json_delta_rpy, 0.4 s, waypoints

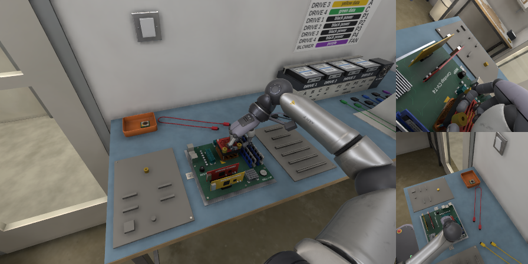R 394 -351 58, 0 -1 -100, 24 97 -1, 10, tips 16 23 91, 19 53 92, 6 37 52, -9 36 47. Base. Head -30 42. Camera 122 -45 475, 64 -37 -67, -50 -87 0

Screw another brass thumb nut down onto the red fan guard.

{"arm": {"position": {"x": -0.7, "y": 2.7, "z": 0.0}, "rotation": {"roll": 0.1, "pitch": 0.1, "yaw": 55.8}, "grip": 0.14, "thumb": {"thumb_x": -1.0, "thumb_y": -0.2, "thumb_z": 0.0}, "index": {"index_x": -3.2, "index_y": 3.0, "index_z": -0.2}, "middle": {"middle_x": 0.0, "middle_y": -0.9, "middle_z": 8.8}, "ring": {"ring_x": 1.0, "ring_y": -1.9, "ring_z": 7.3}}, "base": {"forward": 0.7, "left": 0.5, "turn_left": 0.0}, "head": {"pan": -0.1, "tilt": 0.0}}
